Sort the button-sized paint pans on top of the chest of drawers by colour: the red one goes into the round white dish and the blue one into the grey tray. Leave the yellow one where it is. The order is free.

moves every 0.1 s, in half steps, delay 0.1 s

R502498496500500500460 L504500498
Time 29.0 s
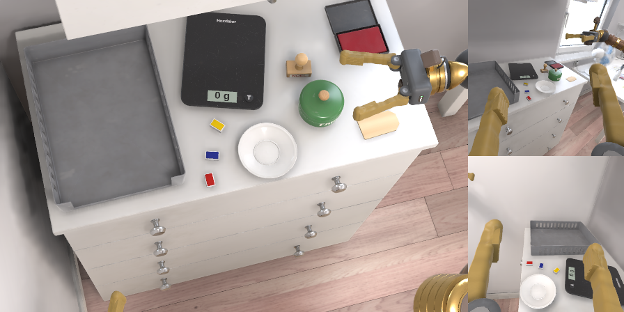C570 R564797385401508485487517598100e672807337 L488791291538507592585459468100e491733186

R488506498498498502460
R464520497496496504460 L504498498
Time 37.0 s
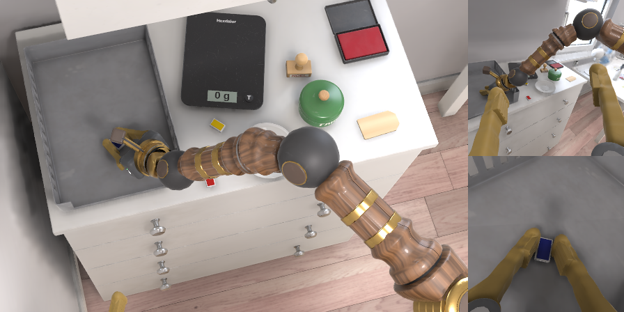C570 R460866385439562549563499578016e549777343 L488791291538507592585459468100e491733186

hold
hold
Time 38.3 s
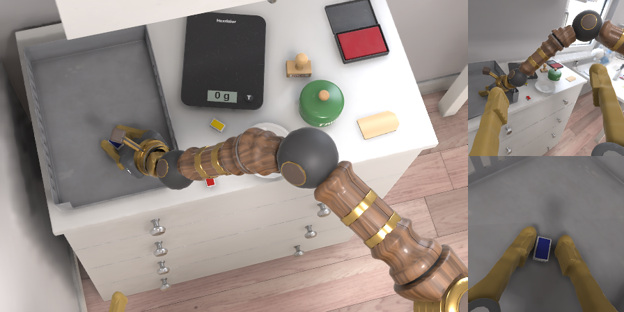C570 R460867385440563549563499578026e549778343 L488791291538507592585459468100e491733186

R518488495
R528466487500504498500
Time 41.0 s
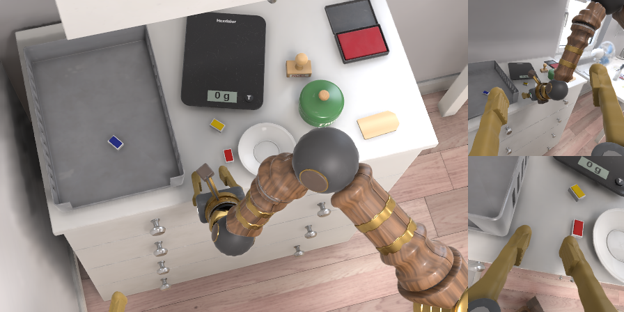C570 R508863366481568571597500525037e552756334 L488791291538507592585459468100e491733186

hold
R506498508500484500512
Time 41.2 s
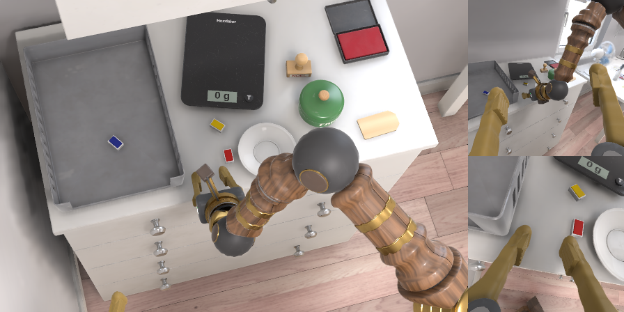C570 R508863366481568571597500525037e552756334 L488791291538507592585459468100e491733186

R507496518498470500500
R511492524498458498500
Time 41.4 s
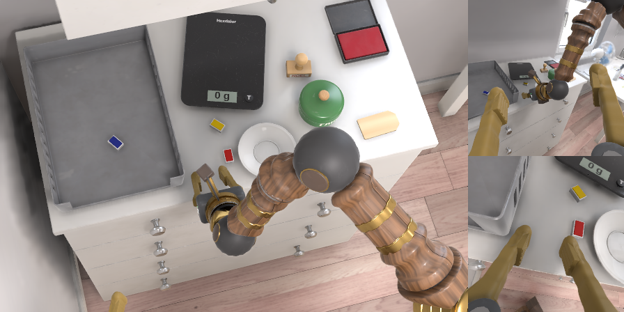C570 R508863367477568570595500532047e554755336 L488791291538507592585459468100e491733186

R513490524498454498500
R513490520498452498500e543500543
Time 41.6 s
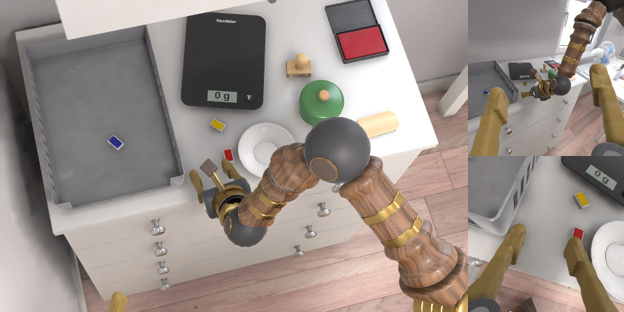C570 R509862369468569566590500544049e559754340 L488791291538507592585459468100e491733186

R515490516498452498500
R515490516498452498500
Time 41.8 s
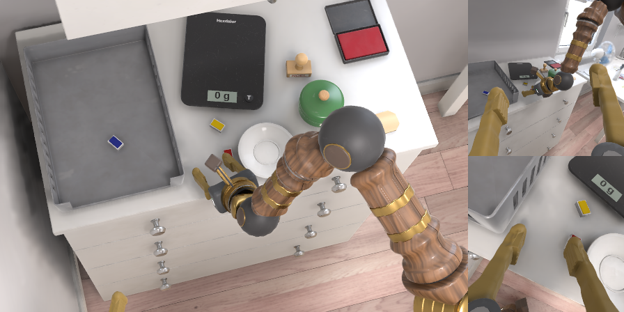C570 R510861371460569560583500556049e564753343 L488791291538507592585459468100e491733186

R516490513498452498500
R514490514498452498500
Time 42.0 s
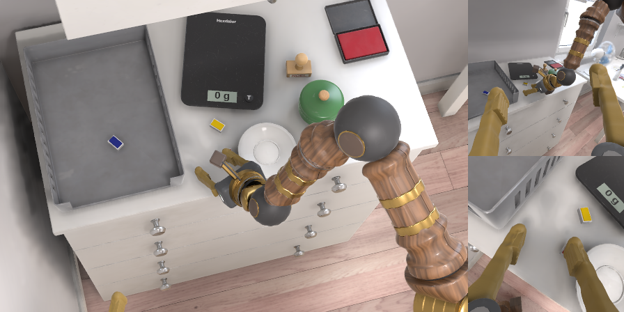C570 R511861372453570554575500566049e570752347 L488791291538507592585459468100e491733186

R514490512498452498500
R514490512498452498500
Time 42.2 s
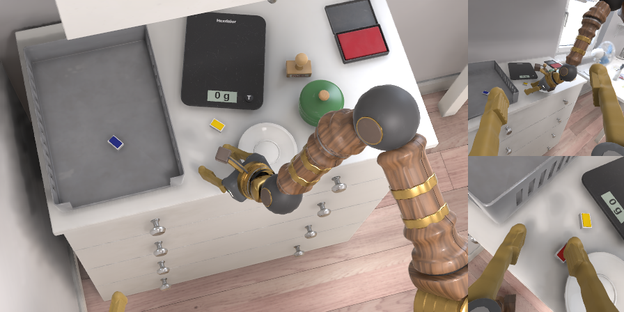C570 R511860373446570546565500576049e577752351 L488791291538507592585459468100e491733186

R516490511498452498500
R516490511498452498500
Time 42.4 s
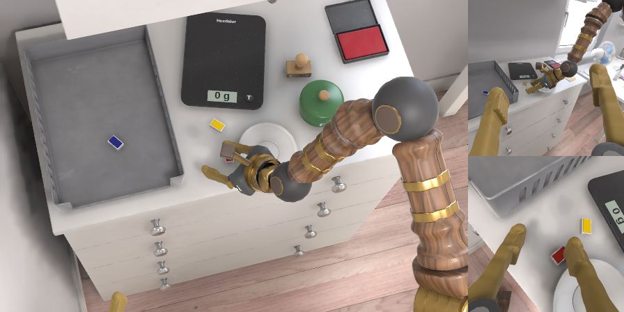C570 R512859374441571538554500584049e585753355 L488791291538507592585459468100e491733186

R518490511498452496500
R518490511500452496500
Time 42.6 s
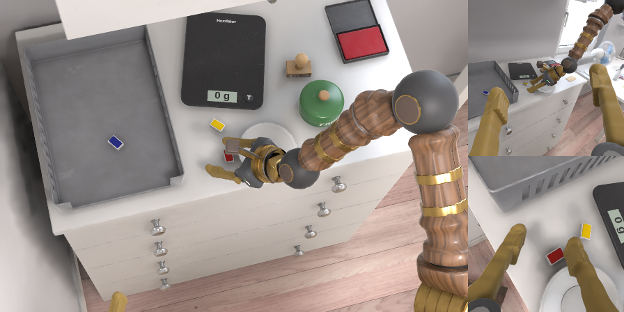C570 R513859375437572529542500591049e592754358 L488791291538507592585459468100e491733186

R520492511500452496500
R520496511500452498500
